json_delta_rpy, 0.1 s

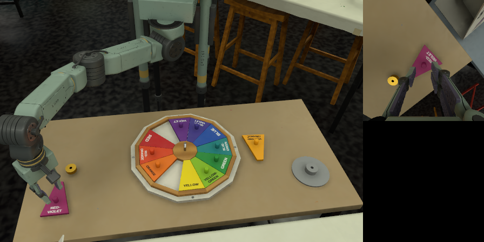R 871 -218 70, 0 0 -100, 87 -49 0, 36. Base. Camera 1287 205 830, -69 -9 -72, -14 99 0

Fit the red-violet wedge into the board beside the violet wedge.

{"arm": {"position": {"x": 0.5, "y": 0.0, "z": -8.0}}}
